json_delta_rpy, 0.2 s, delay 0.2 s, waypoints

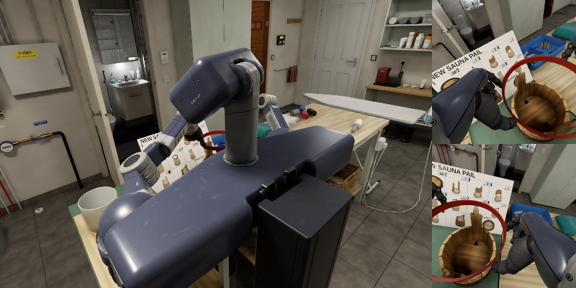R 528 -465 1153, 11 38 -92, 97 -26 1, 48, tips 13 4 124, 14 91 125, 6 44 72, -10 41 64, -21 39 58. L 576 -290 1154, -10 -37 -92, -97 26 0, 48, tips 12 -3 124, 13 -90 125, 7 -44 73, -10 -40 65, -21 -39 58. Base. Camera -252 287 1645, 70 -56 -45, -64 -77 -4

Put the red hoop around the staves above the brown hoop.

{"right": {"position": {"x": 0.9, "y": 4.2, "z": -33.3}, "rotation": {"roll": 0.2, "pitch": 0.4, "yaw": 0.4}, "thumb": {"thumb_x": 2.3, "thumb_y": 0.8, "thumb_z": 0.2}, "index": {"index_x": 2.4, "index_y": -1.8, "index_z": 0.9}, "middle": {"middle_x": 0.0, "middle_y": 0.0, "middle_z": -0.1}, "ring": {"ring_x": 0.0, "ring_y": 0.1, "ring_z": -0.1}, "little": {"little_x": 0.7, "little_y": 0.2, "little_z": 0.2}}, "left": {"position": {"x": -0.8, "y": -1.9, "z": -32.1}, "rotation": {"roll": -0.6, "pitch": 0.4, "yaw": -0.1}, "grip": 0.49, "thumb": {"thumb_x": 3.0, "thumb_y": -1.3, "thumb_z": 0.3}, "index": {"index_x": 1.5, "index_y": 1.1, "index_z": 0.3}, "middle": {"middle_x": -0.4, "middle_y": 0.5, "middle_z": 0.8}, "ring": {"ring_x": -0.1, "ring_y": -0.1, "ring_z": 0.8}, "little": {"little_x": 0.6, "little_y": 0.0, "little_z": 0.4}}, "base": {"forward": -0.1, "left": -0.4, "turn_left": 0.0}}
